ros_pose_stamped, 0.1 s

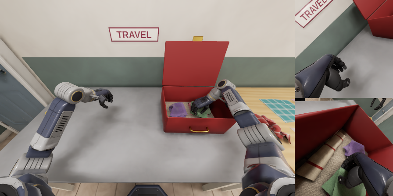R 571 -370 851, 4 -14 -99, -3 99 -14, 26, tips 15 27 124, 21 67 126, 4 67 126, -13 68 122, -28 70 109. L 530 233 986, 13 -4 -99, -96 25 -13, 30, tips 15 -24 124, 21 -69 125, 4 -70 125, -12 -70 121, -27 -72 109. Base. Head 0 42. Camera 118 0 1405, 74 0 -67, 0 -100 0
right_pose: {position: {x: 0.5709, y: -0.3697, z: 0.8514}, orientation: {x: -0.019, y: 0.997, z: -0.072, w: 0.017}}
right_gripper: {position: 0.0255}
right_thumb: {thumb_x: 0.0148, thumb_y: 0.0267, thumb_z: 0.1241}
right_index: {index_x: 0.0211, index_y: 0.0671, index_z: 0.1256}
right_middle: {middle_x: 0.0042, middle_y: 0.0673, middle_z: 0.1255}
right_ring: {ring_x: -0.0125, ring_y: 0.0679, ring_z: 0.1216}
right_little: {little_x: -0.0279, little_y: 0.0697, little_z: 0.1091}
left_pose: {position: {x: 0.5296, y: 0.2331, z: 0.9864}, orientation: {x: -0.612, y: 0.788, z: -0.054, w: 0.039}}
left_gripper: {position: 0.0303}
left_thumb: {thumb_x: 0.0150, thumb_y: -0.0242, thumb_z: 0.1241}
left_index: {index_x: 0.0212, index_y: -0.0695, index_z: 0.1254}
left_middle: {middle_x: 0.0041, middle_y: -0.0696, middle_z: 0.1253}
left_ring: {ring_x: -0.0121, ring_y: -0.0698, ring_z: 0.1211}
left_little: {little_x: -0.0273, little_y: -0.0719, little_z: 0.1090}
base: {forward: 0.0000, left: 0.0000, turn_left: 0.000}
head: {pan: 0.001, tilt: 0.733}

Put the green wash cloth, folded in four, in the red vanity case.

right_pose: {position: {x: 0.5708, y: -0.3690, z: 0.8511}, orientation: {x: -0.019, y: 0.997, z: -0.071, w: 0.018}}
right_gripper: {position: 0.0243}
right_thumb: {thumb_x: 0.0147, thumb_y: 0.0287, thumb_z: 0.1241}
right_index: {index_x: 0.0211, index_y: 0.0641, index_z: 0.1256}
right_middle: {middle_x: 0.0042, middle_y: 0.0649, middle_z: 0.1255}
right_ring: {ring_x: -0.0125, ring_y: 0.0654, ring_z: 0.1216}
right_little: {little_x: -0.0279, little_y: 0.0673, little_z: 0.1091}
left_pose: {position: {x: 0.5295, y: 0.2330, z: 0.9865}, orientation: {x: -0.612, y: 0.788, z: -0.054, w: 0.039}}
left_gripper: {position: 0.0301}
left_thumb: {thumb_x: 0.0149, thumb_y: -0.0235, thumb_z: 0.1241}
left_index: {index_x: 0.0213, index_y: -0.0700, index_z: 0.1251}
left_middle: {middle_x: 0.0042, middle_y: -0.0698, middle_z: 0.1252}
left_ring: {ring_x: -0.0121, ring_y: -0.0699, ring_z: 0.1211}
left_little: {little_x: -0.0272, little_y: -0.0720, little_z: 0.1090}
base: {forward: 0.0000, left: 0.0001, turn_left: 0.000}
